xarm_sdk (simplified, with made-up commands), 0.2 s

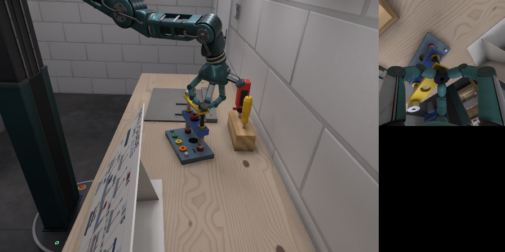R 587 -277 186, -27 -11 -96, -87 -40 29, 26, tips 0 -22 134, 18 11 135, -19 11 135. Base. Camera 500 -1008 547, 6 86 -51, 100 -4 4
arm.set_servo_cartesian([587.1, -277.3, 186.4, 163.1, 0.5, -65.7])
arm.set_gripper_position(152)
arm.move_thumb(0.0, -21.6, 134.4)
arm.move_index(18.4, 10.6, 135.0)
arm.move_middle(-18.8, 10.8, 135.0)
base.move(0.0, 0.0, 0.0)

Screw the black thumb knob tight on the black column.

arm.set_servo_cartesian([586.8, -275.6, 187.3, 162.9, 0.0, -94.7])
arm.set_gripper_position(64)
arm.move_thumb(0.0, -17.1, 131.7)
arm.move_index(9.6, 5.7, 129.1)
arm.move_middle(-10.8, 6.8, 130.0)
base.move(-0.2, 0.0, 0.0)
